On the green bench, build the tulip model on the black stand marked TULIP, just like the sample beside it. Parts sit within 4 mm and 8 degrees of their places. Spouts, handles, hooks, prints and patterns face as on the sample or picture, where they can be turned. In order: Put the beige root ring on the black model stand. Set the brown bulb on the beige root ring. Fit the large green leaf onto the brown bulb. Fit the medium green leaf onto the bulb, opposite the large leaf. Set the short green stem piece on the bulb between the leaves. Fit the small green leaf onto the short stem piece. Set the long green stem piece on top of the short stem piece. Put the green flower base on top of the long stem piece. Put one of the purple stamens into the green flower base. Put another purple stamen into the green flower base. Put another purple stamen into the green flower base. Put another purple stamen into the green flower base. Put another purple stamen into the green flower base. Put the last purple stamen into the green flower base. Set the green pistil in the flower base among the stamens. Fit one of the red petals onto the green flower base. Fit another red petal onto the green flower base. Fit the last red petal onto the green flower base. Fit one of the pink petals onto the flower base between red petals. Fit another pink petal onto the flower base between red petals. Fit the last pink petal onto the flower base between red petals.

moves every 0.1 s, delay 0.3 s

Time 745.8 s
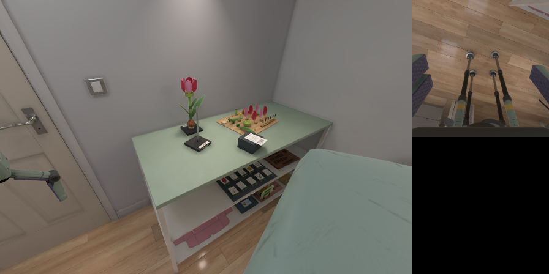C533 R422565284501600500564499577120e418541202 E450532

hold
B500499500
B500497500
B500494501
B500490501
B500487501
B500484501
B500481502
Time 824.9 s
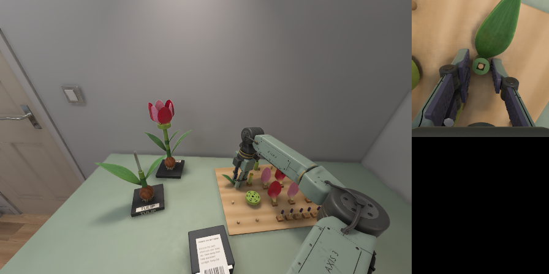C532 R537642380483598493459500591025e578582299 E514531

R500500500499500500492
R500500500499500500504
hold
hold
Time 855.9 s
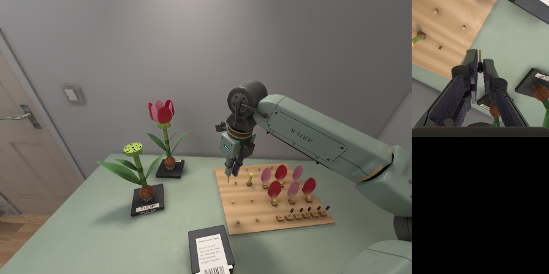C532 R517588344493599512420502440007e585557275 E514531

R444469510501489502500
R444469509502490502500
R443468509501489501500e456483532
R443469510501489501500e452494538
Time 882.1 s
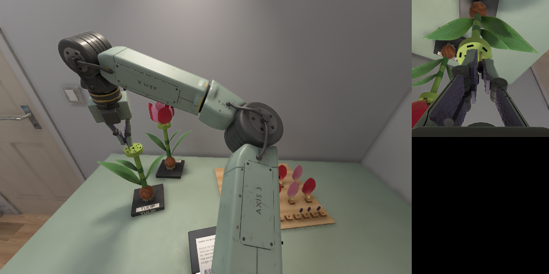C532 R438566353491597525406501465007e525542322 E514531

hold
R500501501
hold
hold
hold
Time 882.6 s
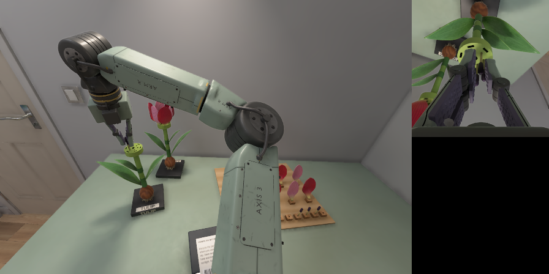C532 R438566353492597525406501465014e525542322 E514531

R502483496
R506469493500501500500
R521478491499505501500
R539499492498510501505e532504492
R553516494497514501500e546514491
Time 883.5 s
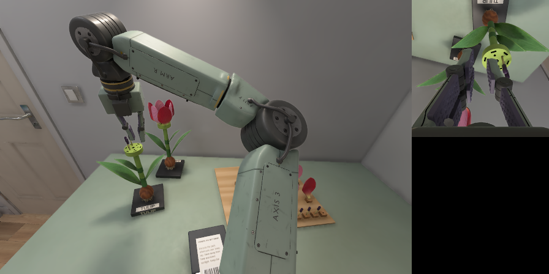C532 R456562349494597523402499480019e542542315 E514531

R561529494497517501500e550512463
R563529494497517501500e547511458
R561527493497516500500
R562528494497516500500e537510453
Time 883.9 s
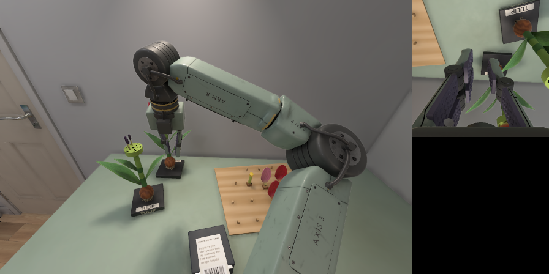C532 R482574346497598520400496504019e565550303 E514531

R560528494497516500500e531505450
R560527494498517500500e527512454
R560527494498516500500e523517458
R561527494498516499500e517504453
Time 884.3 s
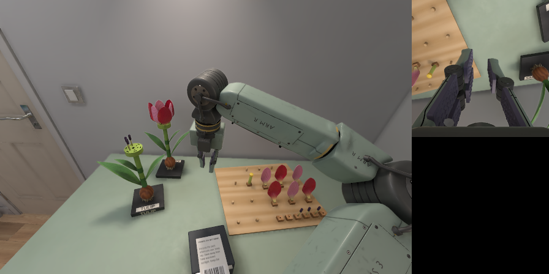C532 R505585344500598517403495525019e578554288 E514531

R561527494498517499500e514502453
R560526494499517499500
R560527495499516500500
R561528494499516499500
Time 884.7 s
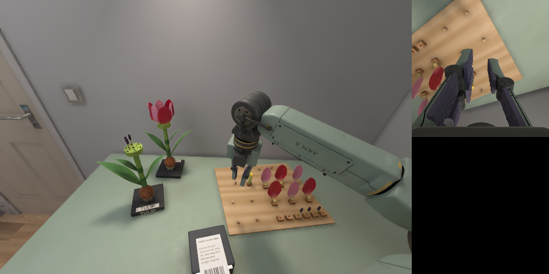C532 R531596341503599514412496548019e588558268 E514531

R561527494499517499500
R560527494499517499500
R559527495499516498500
R552523495500514498500
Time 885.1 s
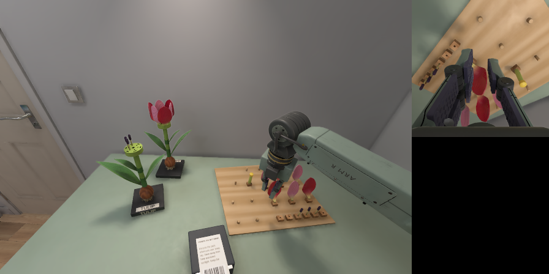C532 R558608339506599511427497568019e592564252 E514531

R539517497500510499500
R522510498500506499500
R507503500
hold
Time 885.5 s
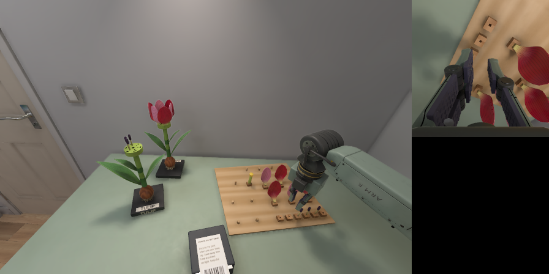C532 R582619336510599507444499583019e594570244 E514531

hold
hold
hold
R499511503
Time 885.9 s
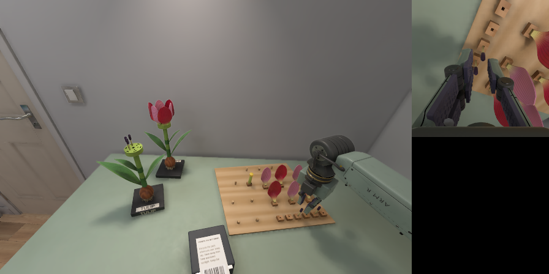C532 R588622336511599507449500586019e594571242 E514531

R499521505501500500500e502514503
R499523504e502515502
R501517502e501509501
R501508500e501504500
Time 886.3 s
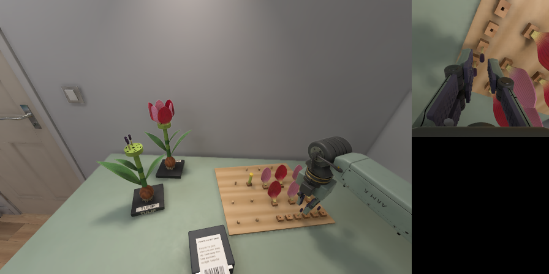C532 R588626337511599507449499586019e594573243 E514531

hold
hold
hold
R500500500500500500488
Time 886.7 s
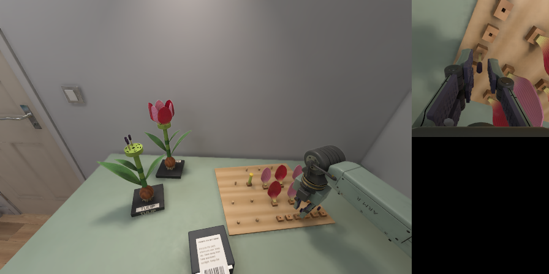C532 R588631337511599508449499586019e595576243 E514531

hold
hold
hold
hold
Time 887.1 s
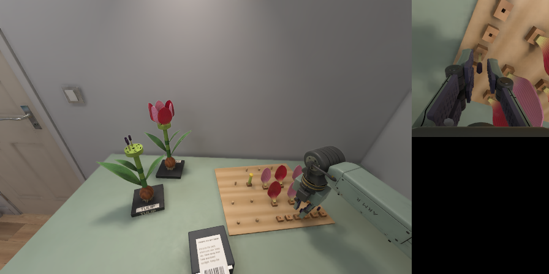C532 R588631337511599508449499586015e595577243 E514531

hold
R500500500500500500497
hold
hold
hold
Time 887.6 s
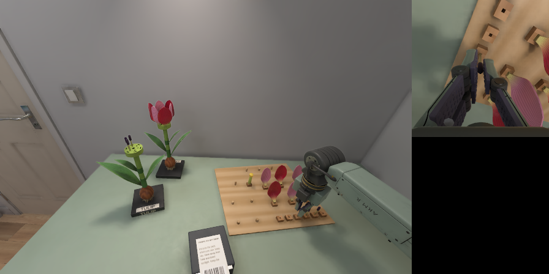C532 R588631337511599508449499586007e595577243 E514531

hold
R501488500
R501478500
R500481500
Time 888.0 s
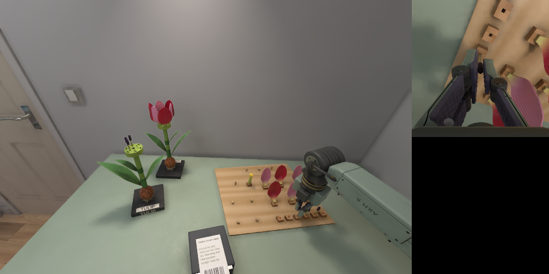C532 R588631337511599508449499586007e595577243 E514531

R499490500
R494480502500497500500
R485463503499493500500
R469455503499487500500
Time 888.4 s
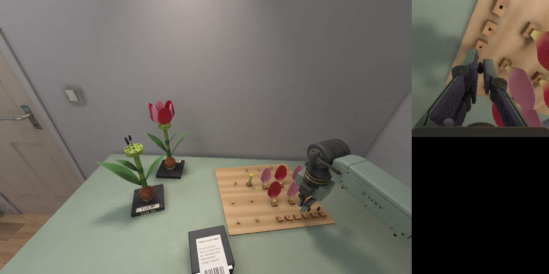C532 R588625337511599508449499586007e594573243 E514531

R455459505498481501500
R444463507498476502500
R440468507498475502500
R439472507499475502500e493490530
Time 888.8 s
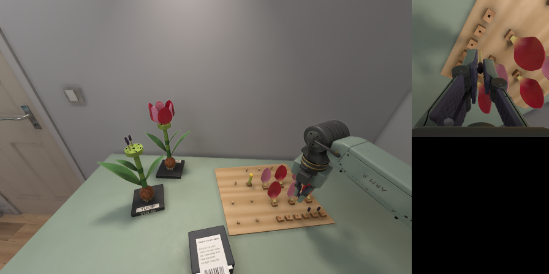C532 R576608339509599508434500575007e593564248 E514531

R438473507499475501500e492490533
R437474507499474501500
R438474507500474502500
R437474507500474502500
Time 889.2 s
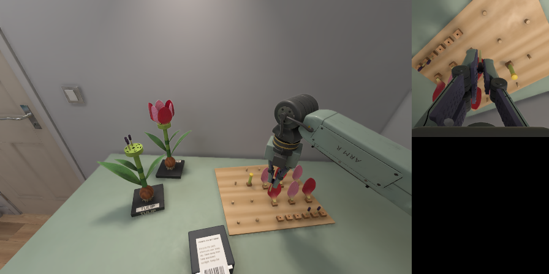C532 R550594342504599509411500546007e590558260 E514531

R439474507501475502500
R439474508501475502500
R438473508501474501500
R438474507502475501500
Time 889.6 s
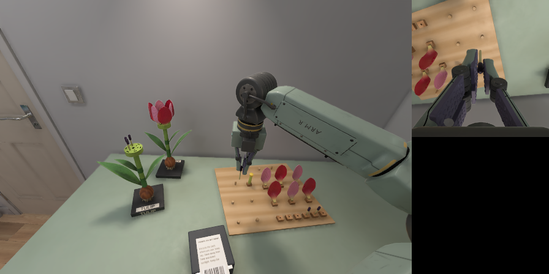C532 R526584344500600510401499514007e585553273 E514531

R437473507502475502500e466489540
R439474507502475501500e462490539
R439475507503475501500
R438477507503476501500
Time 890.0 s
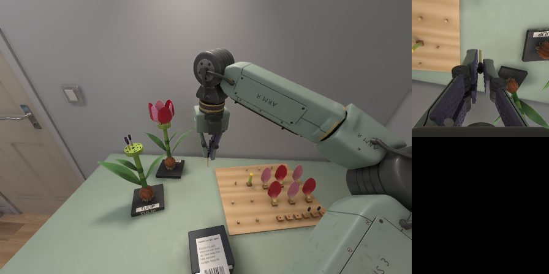C532 R499573347495599511403497476007e573546290 E514531

R436480507503477501500
R433486508504478501500
R434493508504481501500
R443501507503486501500
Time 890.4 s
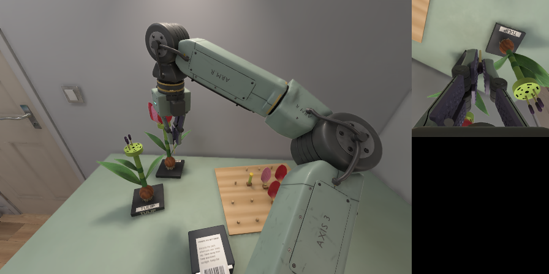C532 R469561351490599511421498439007e549539309 E514531

R457505505502491501500
R477505503
R492503502
hold
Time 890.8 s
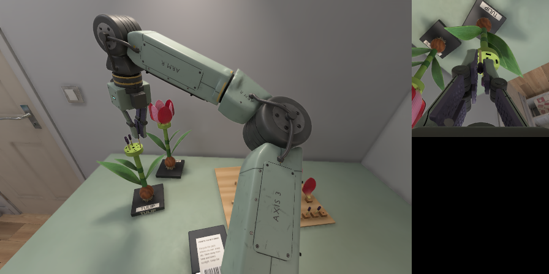C532 R445560353487598512436501423007e530537317 E514531

hold
R501500500
hold
R500501500
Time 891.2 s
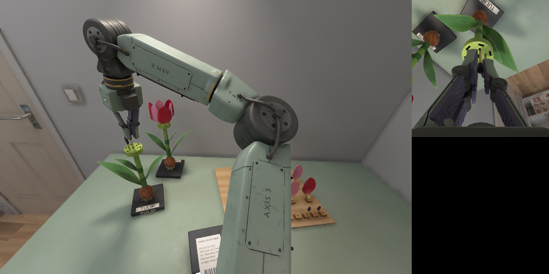C532 R443560354486598512437500423007e529537318 E514531

R500503501
R500503501
R500502501
hold
R500502500
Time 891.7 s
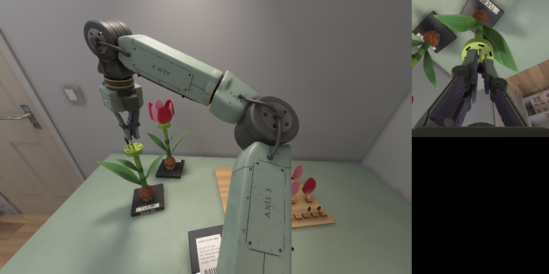C532 R443561354486598512437500423007e529538318 E514531

R500503500
R500504500
R500503500
hold
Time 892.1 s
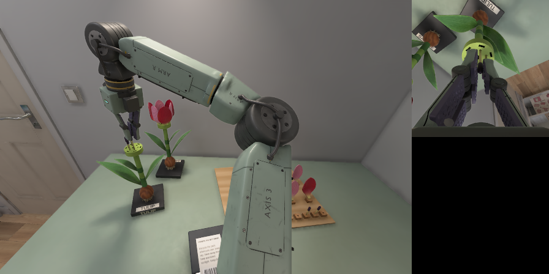C532 R443562354486598512436500423007e529538318 E514531

hold
R500503500
R500506500
R500506501
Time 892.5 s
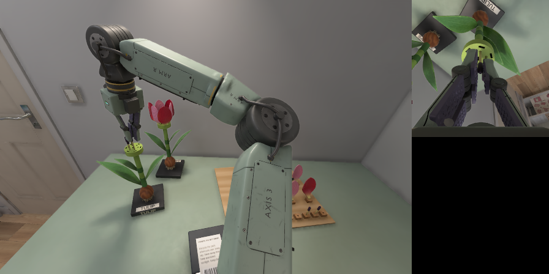C532 R443563354486598512436500423007e530538318 E514531

R500506501
R499506501
R499506501
hold
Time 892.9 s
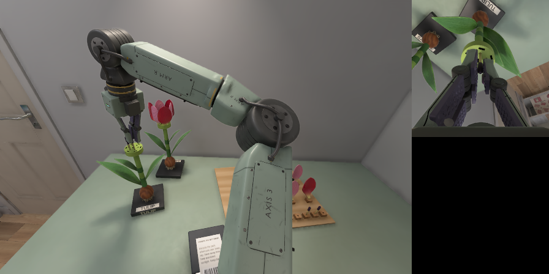C532 R443565354486598512437500423007e530539319 E514531

hold
hold
hold
R500502501
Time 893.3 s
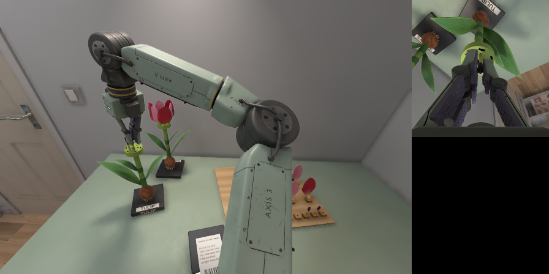C532 R442566354486598512437500423007e530540319 E514531

R500501501500500500508
hold
hold
hold
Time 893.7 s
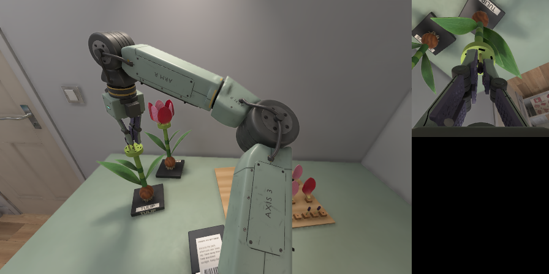C532 R443566354486598512436500423008e530540319 E514531

hold
hold
R502482498
R508467496
R525477493500501500500e514495492
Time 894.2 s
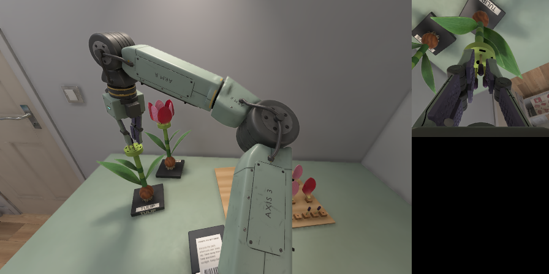C532 R443566354486598512436500423015e530540319 E514531

R543499493499502499504
R557518495499504499500
R563526494499504499500
R564528493499504499500
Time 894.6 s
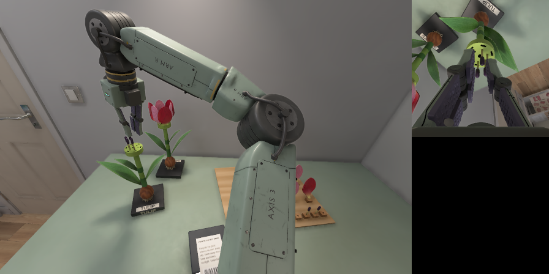C532 R450557352486598513436501423015e537538316 E514531

R566529493499504499500
R565529493499504499500
R565529493498505499500e547522463
R563527493498504498500e541515457
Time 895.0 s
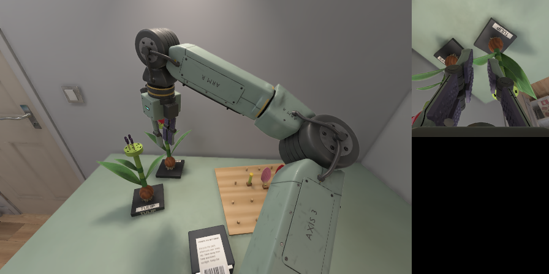C532 R472566350487598513432501427019e555545309 E514531

R563527493499504498500e537510451
R563528493499504499500e532509449
R562527493499504499500
R563528493499504499500e522512452
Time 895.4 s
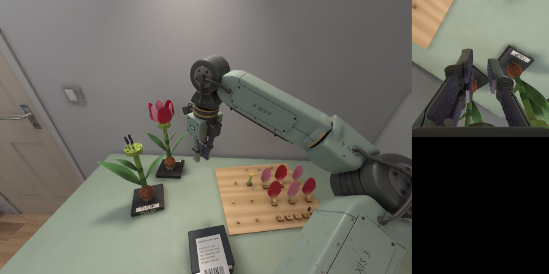C532 R500578347489599512428500431019e575554293 E514531

R563528493499504499500e518509451
R563527492499505498500
R562526493499505498500
R564527494500504499500
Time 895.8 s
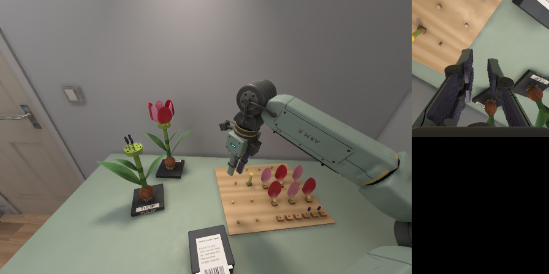C532 R527590344490599512424500435019e588560271 E514531

R563527494500504499500
R564528493500504498500
R563527493499504498500
R562527493499504498500
